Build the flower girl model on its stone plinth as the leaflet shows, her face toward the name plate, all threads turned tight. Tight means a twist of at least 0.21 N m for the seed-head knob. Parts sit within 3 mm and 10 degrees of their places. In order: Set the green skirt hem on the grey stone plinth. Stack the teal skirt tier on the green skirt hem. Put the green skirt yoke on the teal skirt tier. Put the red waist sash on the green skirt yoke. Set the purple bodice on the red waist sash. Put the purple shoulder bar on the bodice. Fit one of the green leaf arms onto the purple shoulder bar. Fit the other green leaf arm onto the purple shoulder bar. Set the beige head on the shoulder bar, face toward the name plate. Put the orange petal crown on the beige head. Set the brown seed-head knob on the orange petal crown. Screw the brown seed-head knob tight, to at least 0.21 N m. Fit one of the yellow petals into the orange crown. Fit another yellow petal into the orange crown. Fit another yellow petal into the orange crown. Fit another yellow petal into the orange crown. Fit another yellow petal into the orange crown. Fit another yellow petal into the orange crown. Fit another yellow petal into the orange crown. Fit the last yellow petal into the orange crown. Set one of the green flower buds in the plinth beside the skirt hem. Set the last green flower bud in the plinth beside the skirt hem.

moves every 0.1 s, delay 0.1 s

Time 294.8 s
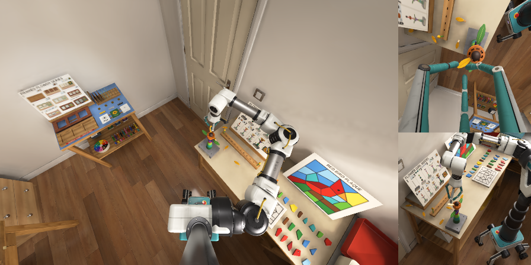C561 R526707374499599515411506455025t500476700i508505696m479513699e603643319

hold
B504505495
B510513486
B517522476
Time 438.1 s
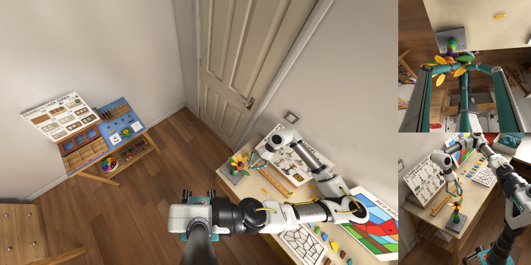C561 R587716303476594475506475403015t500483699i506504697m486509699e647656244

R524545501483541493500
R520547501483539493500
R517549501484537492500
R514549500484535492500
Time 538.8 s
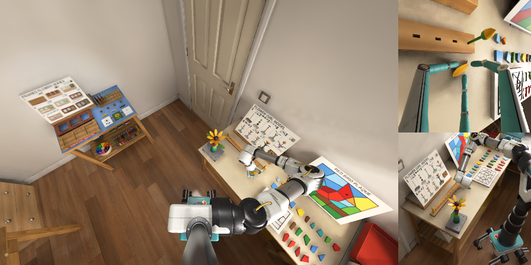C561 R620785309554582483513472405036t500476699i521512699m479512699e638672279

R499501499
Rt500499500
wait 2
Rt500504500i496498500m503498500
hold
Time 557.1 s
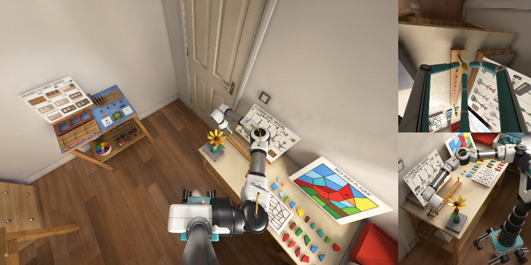C561 R570765396547588503586454524029t500479699i518511700m482510699e585665328

hold
hold
hold
R499498498t500503500i497498500m502499500
Rt500508500i492495500m507496500
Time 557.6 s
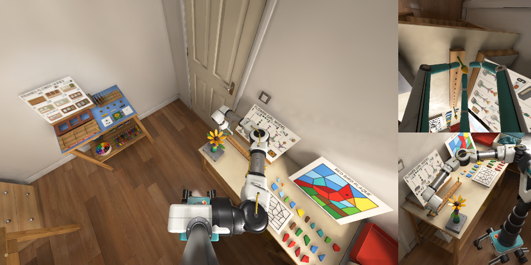C561 R571768396547588503586454523029t500479699i518511700m482510699e585666328

Rt500510500i495497500m509495500
Rt500505500i495497499m504498500
Rt500501499i496497498m502499499
Rt500505498i489494496m508495497
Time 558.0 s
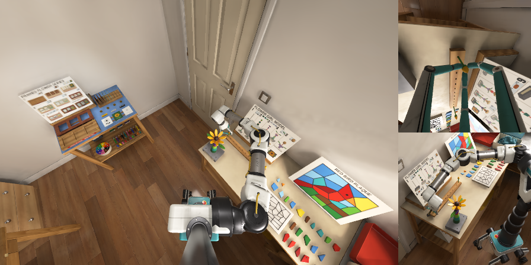C561 R571768396547588503586454524016t500487700i513508700m487508700e585666328

Rt500510496i485491494m514492494
Rt500512496i484491494m516491494
hold
hold
Ri484492494m515492494
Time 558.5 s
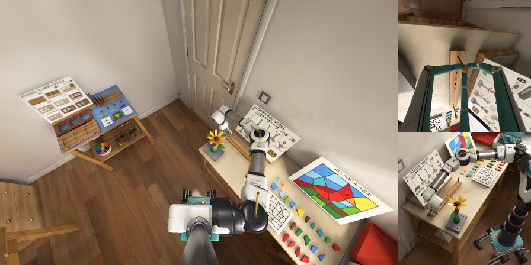C561 R571768396547588503586454523013t500488699i511506699m488507699e585666328

hold
hold
R499489499
R498480502
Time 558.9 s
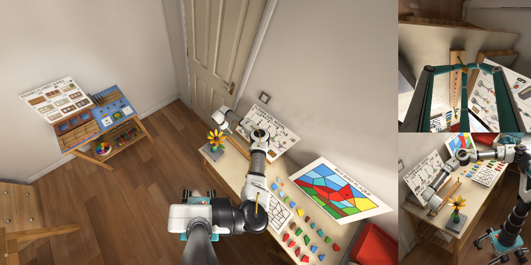C561 R571768396547588503586454524013t500488699i511506699m488507699e585666328

R493476515
R486478529500499500500
R470480537
R455481533500498501500
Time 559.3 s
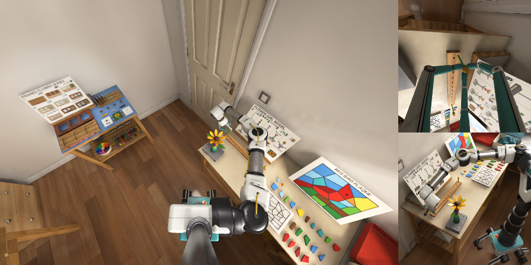C561 R568760403546589503586454524013t500488699i511506699m488507699e581664330

R440482519500498501500m516492494
R431482504500498501500
R427484490501498501500
R427485480501498501500
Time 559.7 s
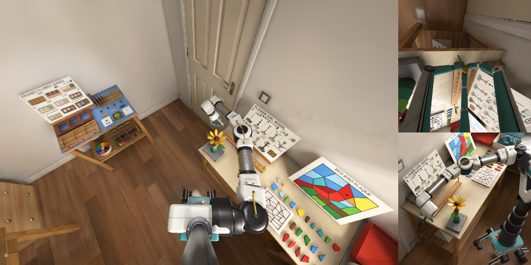C561 R547755409545589503586456526013t500488699i511506699m488507699e562664333

R430487471501498501500
R432488465500498502500
R435490458
R440491452499498502500
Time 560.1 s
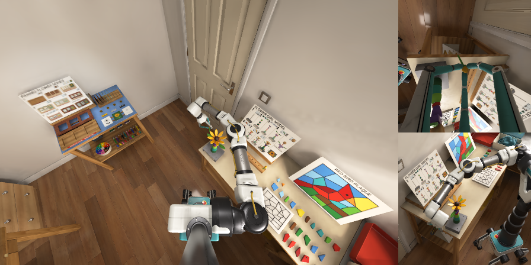C561 R522750399543590505586457528012t500488699i511506699m488507699e553662334

R448493446
R459495442500498501500i483492493m517493493
R478499443499499501500
R497502446499499502500
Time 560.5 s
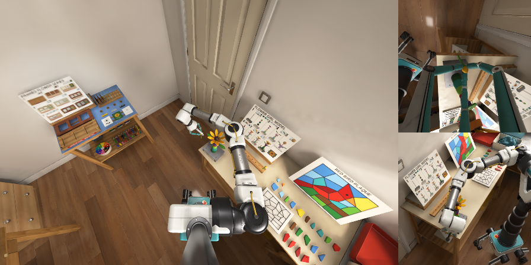C561 R505748381542590507586458530012t500489699i511506699m488507699e550660334

R522506454499499502500
R539509461
R540508473
R529506484
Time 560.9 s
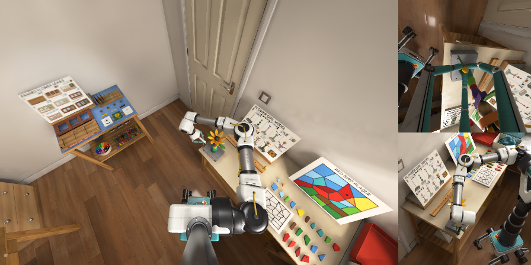C561 R513751365540591508586460531012t500489699i511506699m488507699e563659334

R514507493499500500500
R505509497
R500507498
R499503499
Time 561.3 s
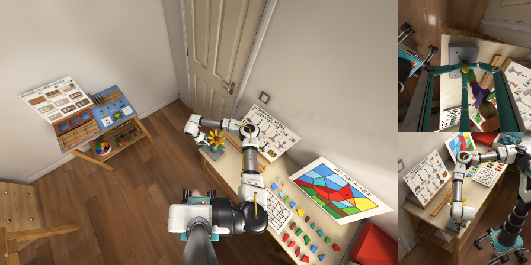C561 R518754362540592507586460532012t500489699i511506699m488507699e570660333

Rt500509497i483493493
hold
hold
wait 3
R497503499501500502500
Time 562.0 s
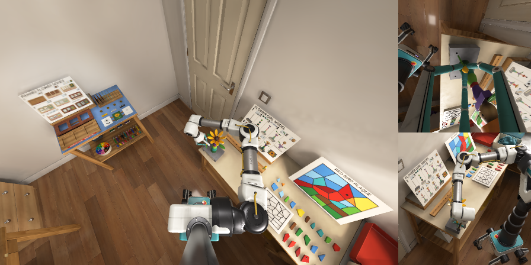C561 R518755362540592507586460532012t500489699i511507699m488507699e570660333

R496506500501500504500
R497507499501500504500
R499505499501500502500
R501504498
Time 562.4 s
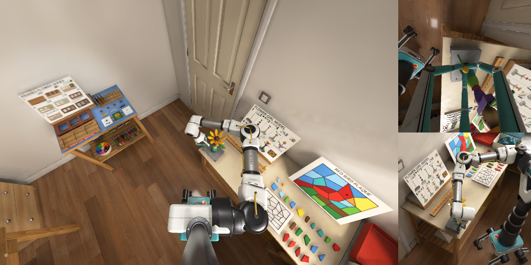C561 R517757363536593508588463531012t500489699i511507699m488507699e571662333

R501504498
R501504498i482494493
R499504499
hold
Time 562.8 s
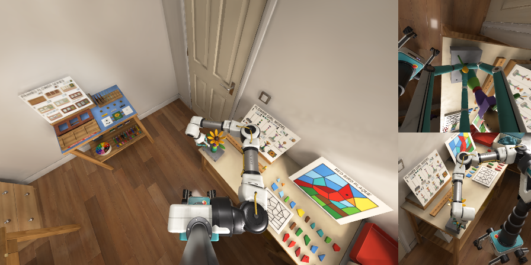C561 R518759362536593508588463531013t500489698i511507699m488507699e572662332

hold
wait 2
R499502499
R499504499
R500507499
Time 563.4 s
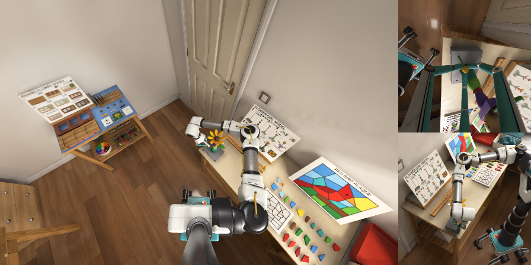C561 R518759362536593508588463531013t500489698i511507699m488507699e572663333

R500508499
R500508499
R499507499
R499505499
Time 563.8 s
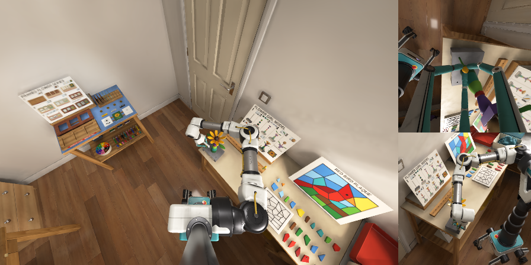C561 R518762362536593508588463531013t500489698i511507699m488507699e571665332

hold
hold
R499501499t500506498i487494495m514495495
Rt500502500i496498499m505498499
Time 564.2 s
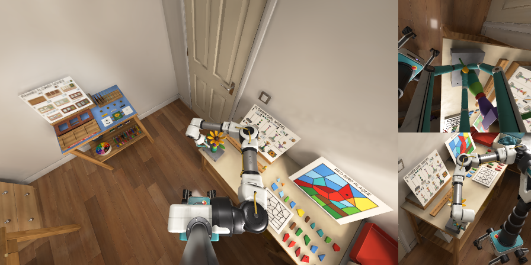C561 R518764363536593508588463531013t500489698i510508699m488508699e571665333

Rt500499500i501500500m499500500
Rt500498500i501500500m499500500
Rt500498500i501501500m499500500
Rt500497500i501501500m499501500
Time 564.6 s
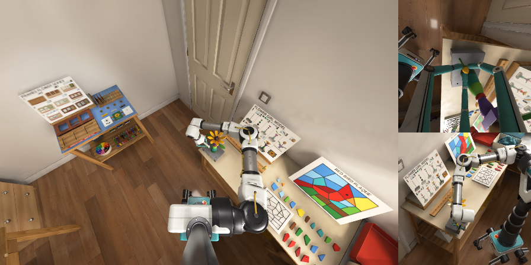C561 R518764363536593508588463531016t500488698i513508700m486509699e571666333

Rt500495500i505503499m496502499
Rt500494501i505502500m496502500
Rm498501500
Rt500497500i501500500
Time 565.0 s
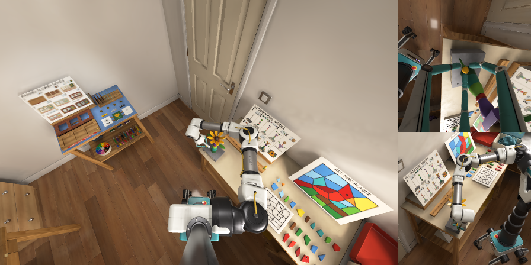C561 R518764362536593508588463531026t500482699i517511699m483510699e571666332

Rt500499500
Rt500499500
R498497499
R495488498
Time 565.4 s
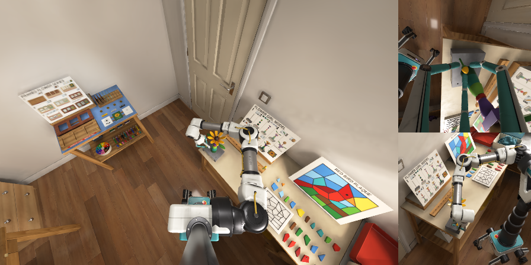C561 R518764362536593508588463531029t500479699i518511699m482511699e571666332

R490479496
R485476494501497500500
R485479489501494499500
R498485473501490499500
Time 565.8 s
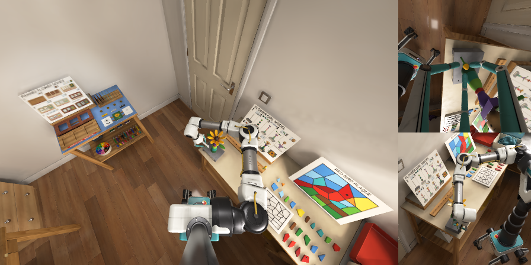C561 R514758361536593509587463533029t500479699i518511699m482511699e570663333

R516489455500487499500
R537492445501486499500
R550495442501486498500
R559498446500487498500
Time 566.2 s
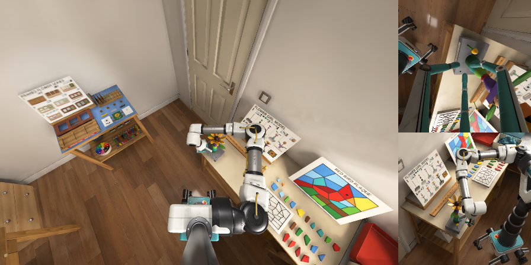C561 R522754347535592516580462545029t500479699i518511699m482511699e578659331

R563499450500487497500
R567499455500488497500
R569500458500488497500
R571500463500489497500
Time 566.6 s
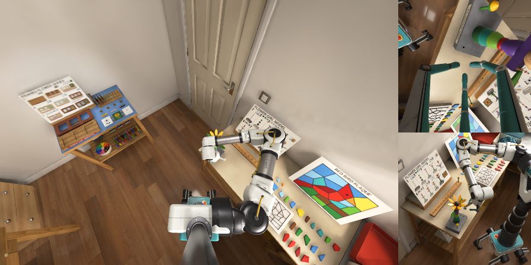C561 R544754330534591523571459557029t500479699i518511699m482511699e598655323

R573501467500489496500
R575501471500489496500
R575501474500489496500
R571501478500490496500
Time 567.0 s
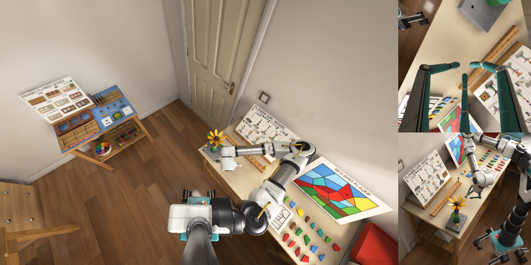C561 R571755320533590529560456567029t500479699i518511699m482511699e623652303

R567502481501490496500
R563502486501493497500e544516379
R560503489500496498500e529528373
R560503492500498499500e512534379
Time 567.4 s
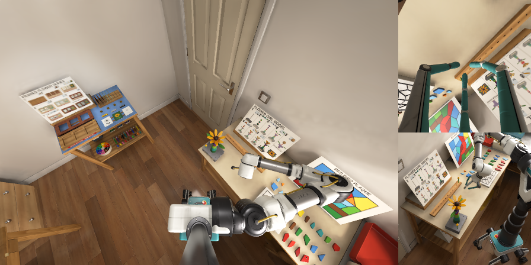C561 R595756315533589533551454572029t500479699i518511699m482511699e644655265

R566505495e501529386
R572505497
R567505499
R555505501
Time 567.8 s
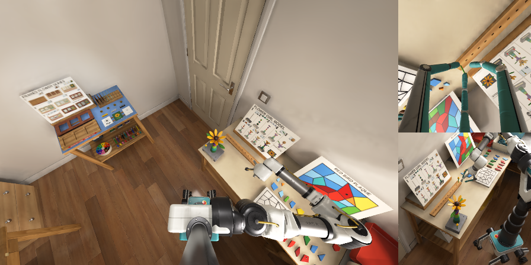C561 R618758313532589533551455573029t500479699i518511699m482511699e646664226

R534504502e494503476
R518503502
R506501501
hold
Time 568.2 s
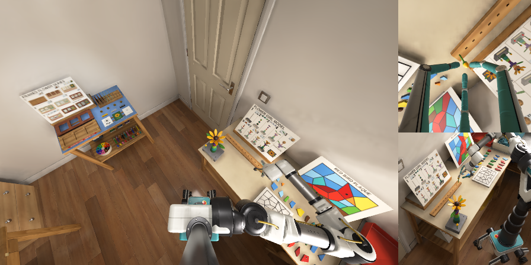C561 R630760314533589533550454573029t500479699i518511699m482511699e644665215

hold
hold
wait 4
R504510505
R508520510500501499500
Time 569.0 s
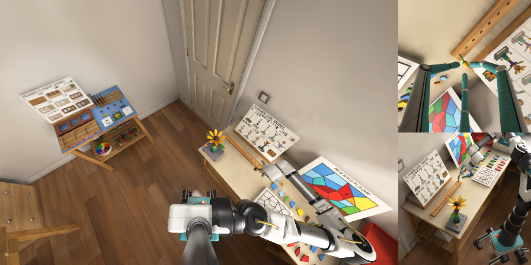C561 R631760314533588533550454573029t500479699i518511699m482511699e644665215

R509522511
R507517508
R503509504
hold
